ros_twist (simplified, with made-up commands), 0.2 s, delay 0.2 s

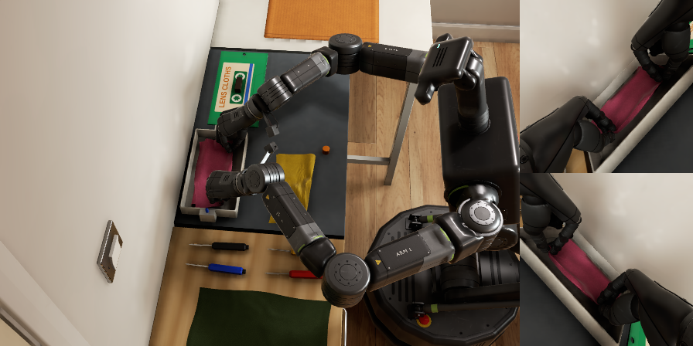R 702 -52 27, 13 4 -99, 96 26 14, 0, tips 15 40 124, 24 50 125, 6 49 125, -10 42 58, -22 41 52. L 701 109 27, 14 -4 -99, -96 25 -14, 0, tips 15 -37 125, 24 -49 125, 7 -51 125, -10 -42 58, -22 -41 52. Base. Camera 463 919 1399, 9 -54 -84, -99 -11 -4

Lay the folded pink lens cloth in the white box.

right_twist: {linear: {x: 0.000, y: 0.000, z: 0.000}, angular: {x: 0.00, y: 0.00, z: 0.00}}
right_gripper: {position: 0.021}
right_thumb: {thumb_x: 0.000, thumb_y: 0.007, thumb_z: 0.003}
right_index: {index_x: -0.005, index_y: 0.001, index_z: 0.000}
right_middle: {middle_x: 0.002, middle_y: -0.005, middle_z: 0.001}
right_ring: {ring_x: 0.000, ring_y: 0.000, ring_z: 0.000}
right_little: {little_x: 0.000, little_y: 0.000, little_z: 0.000}
left_twist: {linear: {x: 0.000, y: 0.000, z: 0.000}, angular: {x: 0.00, y: 0.00, z: 0.00}}
left_gripper: {position: 0.022}
left_thumb: {thumb_x: 0.000, thumb_y: 0.000, thumb_z: 0.000}
left_index: {index_x: -0.008, index_y: 0.002, index_z: -0.007}
left_middle: {middle_x: 0.003, middle_y: 0.008, middle_z: -0.001}
left_ring: {ring_x: 0.000, ring_y: 0.000, ring_z: 0.000}
left_little: {little_x: 0.003, little_y: 0.001, little_z: 0.008}
cmd_vel: {linear: {x: 0.000, y: 0.000}, angular: {z: 0.00}}
